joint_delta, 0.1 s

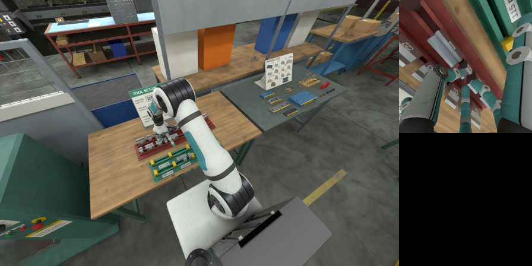R joints -9 47 91 0 42 -80, 638 96 91, 0 0 -100, 1 100 0, 25, tips 0 -20 146, 112 -36 130, 12 17 146, -12 16 147, -113 -37 129. Torso joints 806. Camera 9 151 877, 54 -30 -79, -49 -87 0

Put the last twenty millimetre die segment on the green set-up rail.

R500503499500497500499t500500500i500500500m500500500r500500500l500501500
